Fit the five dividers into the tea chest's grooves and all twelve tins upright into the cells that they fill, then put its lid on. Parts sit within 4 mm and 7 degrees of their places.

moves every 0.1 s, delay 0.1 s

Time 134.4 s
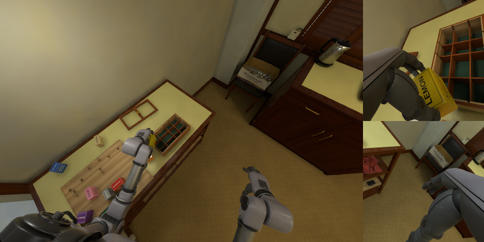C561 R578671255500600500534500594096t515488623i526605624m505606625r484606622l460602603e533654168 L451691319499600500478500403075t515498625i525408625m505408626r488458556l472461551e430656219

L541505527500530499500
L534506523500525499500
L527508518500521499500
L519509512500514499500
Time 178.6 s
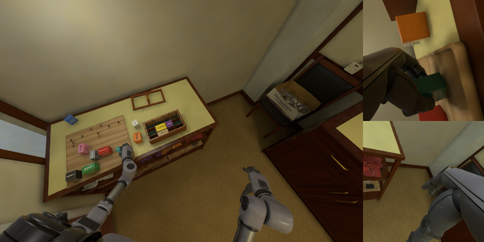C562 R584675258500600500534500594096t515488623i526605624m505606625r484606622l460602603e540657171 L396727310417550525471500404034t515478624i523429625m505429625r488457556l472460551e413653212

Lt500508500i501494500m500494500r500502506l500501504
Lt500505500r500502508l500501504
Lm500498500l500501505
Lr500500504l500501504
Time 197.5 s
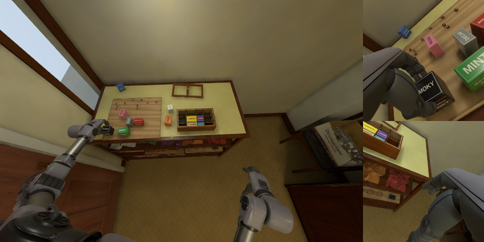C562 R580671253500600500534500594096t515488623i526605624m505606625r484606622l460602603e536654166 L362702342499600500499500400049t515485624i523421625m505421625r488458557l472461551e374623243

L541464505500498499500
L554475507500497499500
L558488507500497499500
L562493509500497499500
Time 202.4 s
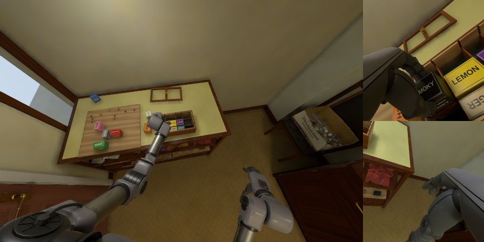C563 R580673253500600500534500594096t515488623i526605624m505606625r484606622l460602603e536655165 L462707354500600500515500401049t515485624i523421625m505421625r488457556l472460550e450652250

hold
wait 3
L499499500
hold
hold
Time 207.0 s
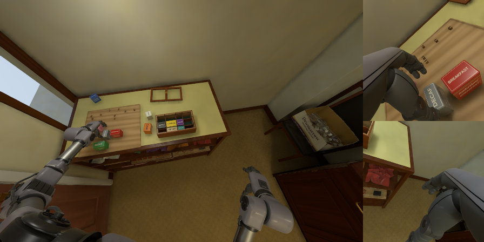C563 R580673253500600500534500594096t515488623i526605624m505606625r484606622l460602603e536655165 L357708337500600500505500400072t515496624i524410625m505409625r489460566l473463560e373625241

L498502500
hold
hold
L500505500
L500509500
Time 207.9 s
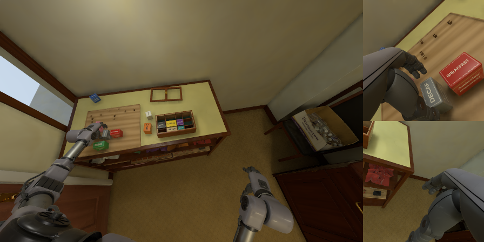C563 R580673253500600500534500594096t515488623i526605624m505606625r484606622l460602603e536655165 L356715337500600500505500400070t515496624i524411625m505410625r489460566l473463560e379630244

L500507501t500495500i500505500m500505500
L500504500t500495500i500505500m500505500
Li500505500m500505500
Lt499500500i500505500m500505500
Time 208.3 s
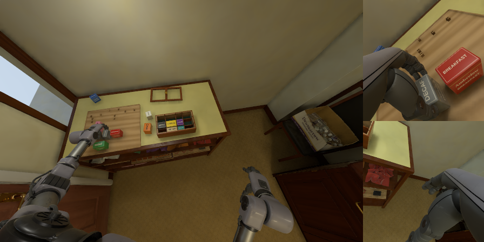C563 R580673253500600500534500594096t515488623i526605624m505606625r484606622l460602603e536655165 L356718337500600500505500400058t515490624i524417625m505417625r489460566l473463560e380631245

Lt500497500i500501500m500501500
Lt500489499i500503499m500503499r500500498l500499498
Lt501482498i500506499m500505498r500500497l500500497
Lt501481498i499508499m500508498
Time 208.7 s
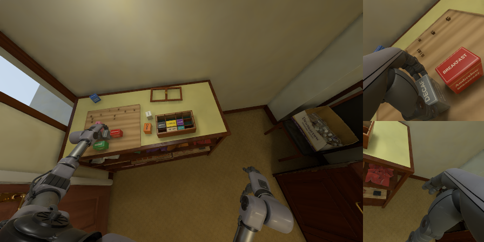C563 R580673253500600500534500594096t515488623i526605624m505606625r484606622l460602603e536655165 L356718337500600500505500400057t515490624i524418625m505418625r489460565l473463559e380631245

L500498501t502482498i499510499m500510498r500500497l500500498
L499489501r500500497l500500498
L499477500t502482498l500500498
L502463500500501500500r500500497l500500498
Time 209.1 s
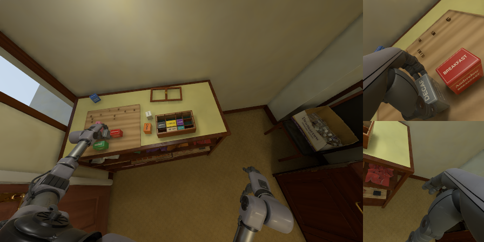C563 R580673253500600500534500594096t515488623i526605624m505606625r484606622l460602603e536655165 L356715337500600500505500400055t515488624i524418625m505418625r489460561l473462556e377628243

L510454500500504500500
L528457501500511500500r500499497l500499498
L546465502500517499500
L559477502499522499500
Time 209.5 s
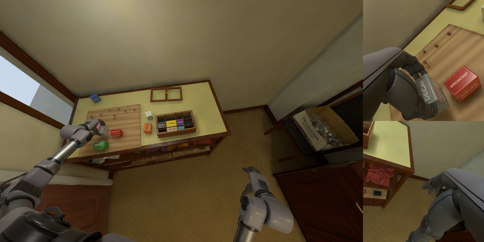C563 R580673253500600500534500594096t515488623i526605624m505606625r484606622l460602603e536655165 L364697337499600501494501400055t515488624i524418625m505418625r488459558l473462554e365614238

L565487503499525499500r500499499l500499498
L566494503500526499500
L567495503500526499500
L566497503500526499500r500499499l500499499
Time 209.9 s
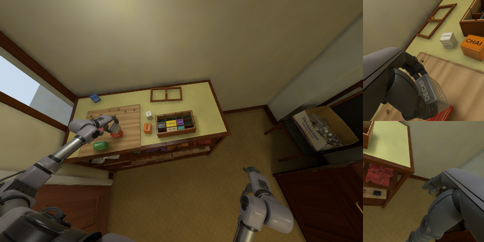C563 R580673253500600500534500594096t515488623i526605624m505606625r484606622l460602603e536655165 L391692338499600500459500409055t515488624i524418625m505418625r488458557l472461551e369620240

L568498504500526499500
L567500504500526499500
L567501503499526500500
L565502503499525500500
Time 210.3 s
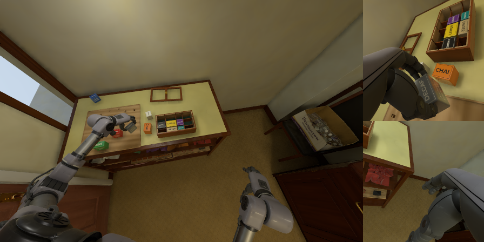C563 R580673253500600500534500594096t515488623i526605624m505606625r484606622l460602603e535655166 L420692339500600501428500431055t515488624i524418625m505418625r488457556l472460551e387637246

L566504503500525499500
L563505503500525499500
L561506503500524500500
L552506503500520500500
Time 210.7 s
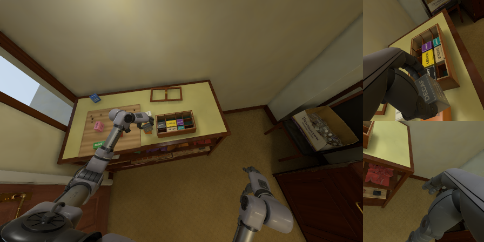C563 R580673252500600500534500594096t515488623i526605624m505606625r484606622l460602603e535655166 L448694340500600500407501463055t515488624i524418625m505418625r488457556l472460551e414647256

L541507502500516500500
L526508501500510500500
L515509501500505500500
L505507500499502500500
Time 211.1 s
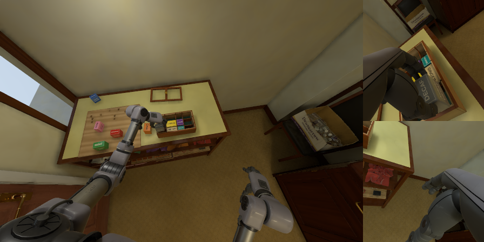C563 R580673253500600500534500594096t515488623i526605624m505606625r484606622l460602603e535655165 L463696341500600500402501482055t515488624i524418625m505418625r488457556l472460551e426647260

hold
hold
hold
L500500500
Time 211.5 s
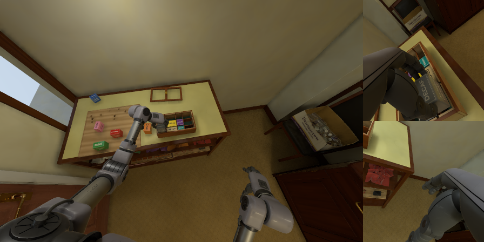C563 R580673252500600500534500594096t515488623i526605624m505606625r484606622l460602603e536655165 L464698341500600500401500484055t515488624i524418625m505418625r488457556l472460551e428647261

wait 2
L500500501501500500500
L500501501
L500503500
L500506500
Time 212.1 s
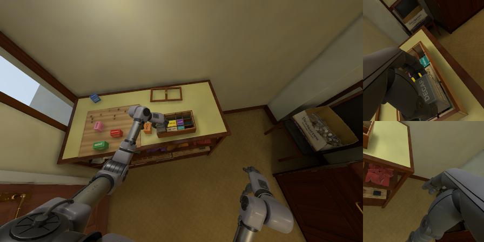C563 R580673253500600500534500594096t515488623i526605624m505606625r484606622l460602603e536655165 L464699341500600500401501484055t515488624i524418625m505418625r488457556l472460551e428647261

L500509500
L500510500
L500511500
L500510500
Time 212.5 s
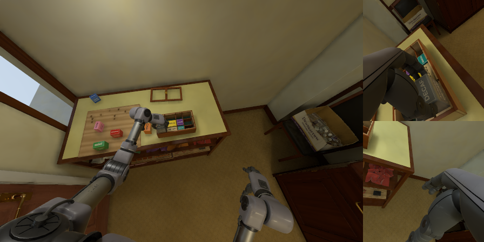C563 R580673253500600500534500594096t515488623i526605624m505606625r484606622l460602603e536655165 L464703341500600500401500484055t515488624i524418625m505418625r488457556l472460551e429647261

L500509500
L500508501
L500507500
L500504500500500501500
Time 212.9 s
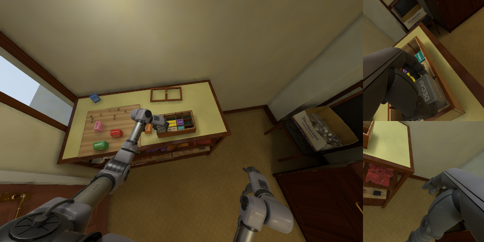C563 R580673253500600500534500594096t515488623i526605624m505606625r484606622l460602603e536655165 L464707341500600500401501484055t515488624i524418625m505418625r488457556l472460551e430647262

hold
hold
hold
L500506500
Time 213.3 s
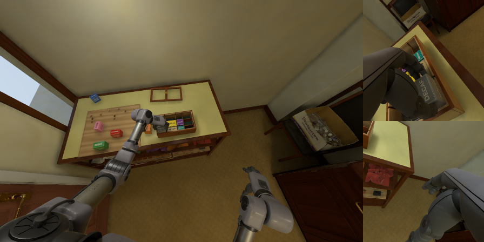C563 R580673253500600500534500594096t515488623i526605624m505606625r484606622l460602603e536655165 L464707341500600500401500484055t515488624i524418625m505418625r488457556l472460551e430647262

L500512500t501486499i499507500m500507499
L500511500t500495500i500502500m500502500
L500506500t500501500i500499500m500499500
L500503500
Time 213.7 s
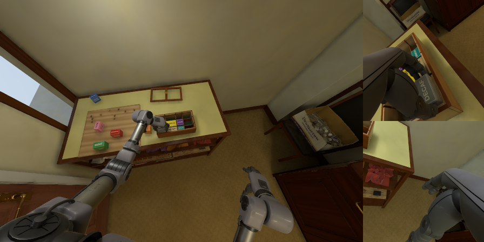C563 R580673253500600500534500594096t515488623i526605624m505606625r484606622l460602603e536655165 L464711341500600500401500484056t515489624i524418625m505418625r488457556l472460551e431647262

Lt500501500i500499500m500499500
Li500499500m500499500
Lt500503500i500497500m500497500
Lt500504500i500496500m500497500
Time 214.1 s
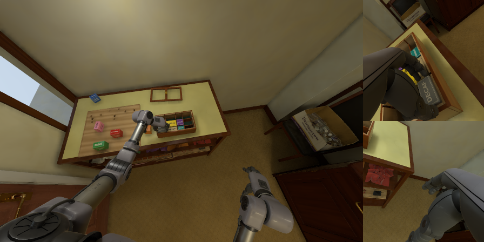C563 R580673253500600500534500594096t515488623i526605624m505606625r484606622l460602603e536655165 L464712341500600500401500484059t515491624i524416625m505416625r488457556l472460551e432647262

Lt500503500i500497500r500502505l500501504
L499499500t500501500r500501505
L495493499500496499500r500500506l500501505
L489486498500491500500t500501500i500499500m500498500r500501506l500501505
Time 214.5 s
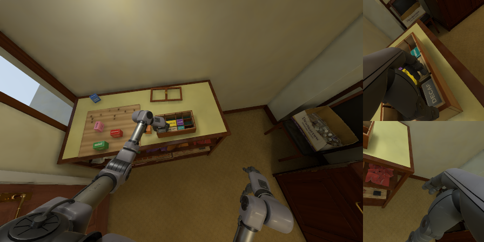C563 R580673253500600500534500594096t515488623i526605624m505606625r484606622l460602603e536655165 L464711341500600500402500482065t515494624i524413625m505414625r488459561l473461555e430647261

L479486495500484500500t500504500i500495500m500495500
L471489493500477500500t500508500i501492500m500491500l500501503
L463492491500471500500t500510500i501490500m500489500r500500501
L460495490500468499500t500510500i501491500m500491500r500500501
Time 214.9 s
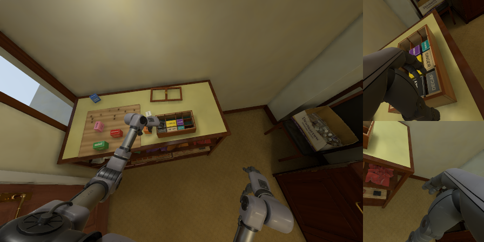C563 R580673252500600500534500594096t515488623i526605624m505606625r484606622l460602603e536655165 L452705338499600500412500452081t515501624i525405625m505405625r489460565l473462559e418650250

L459496490500467499500t500506500
L460497490500467500500
L460497491500467500500m500499500
L460498490500468500500
